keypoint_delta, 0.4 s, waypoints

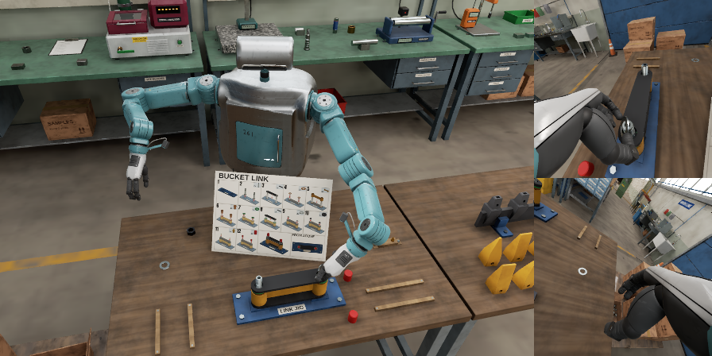R -440 916 1080, 0 100 -1, -23 -1 -97, 57, tips 15 11 124, 24 83 126, 7 83 125. L 190 981 780, -27 89 38, 61 -14 78, 18, tips 17 -24 106, 17 -69 108, 6 -44 71. Base. Camera 1118, 1 62 79, 100 -2 0

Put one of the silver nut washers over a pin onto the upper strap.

R500500500499500496501500504t500500500i500500500m500501501 L500500500491502488509498511t500497499i501505499m500500495 B500500500
